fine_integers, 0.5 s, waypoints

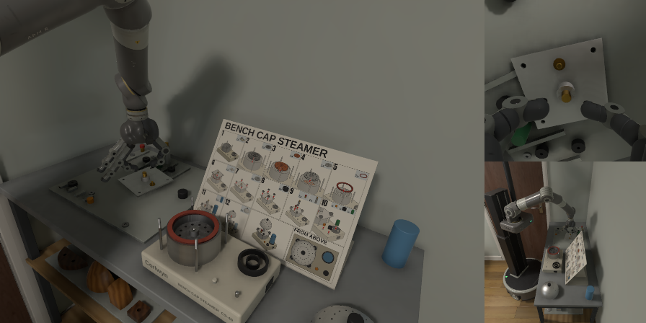R 501 362 863, 2 1 -100, -100 3 -2, 37, tips 0 -31 158, 30 122 159, 0 29 160, -30 125 157. Base. Camera 282 -511 1342, 51 73 -45, 84 -54 7
50104,36216,86278,-21696,22391,-169,3672,0,-3109,15769,3034,12232,15916,0,2892,16024,-3034,12456,15701,0,0,0

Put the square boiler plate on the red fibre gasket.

50044,36198,82249,-21352,22226,-562,3705,0,-3085,15851,3034,12503,15656,0,2903,16015,-3034,12396,15699,11,-2,-6
